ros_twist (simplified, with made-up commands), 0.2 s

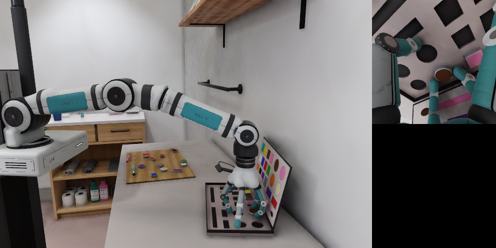R 799 -29 25, 0 0 -100, 100 6 0, 73, tips 0 -44 147, 111 -36 131, 26 36 146, -26 36 146, -112 -36 130. Base. Camera 717 -851 474, -12 97 -20, 99 12 -2

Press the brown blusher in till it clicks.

twist: {linear: {x: -0.002, y: -0.002, z: 0.005}, angular: {x: 0.00, y: 0.00, z: 0.00}}
gripper: {position: 0.071}
thumb: {thumb_x: 0.000, thumb_y: 0.012, thumb_z: 0.000}
index: {index_x: 0.008, index_y: 0.001, index_z: -0.006}
middle: {middle_x: -0.007, middle_y: -0.011, middle_z: 0.000}
ring: {ring_x: 0.008, ring_y: -0.012, ring_z: 0.000}
little: {little_x: 0.000, little_y: 0.000, little_z: 0.000}
cmd_vel: {linear: {x: 0.000, y: 0.000}, angular: {z: 0.00}}
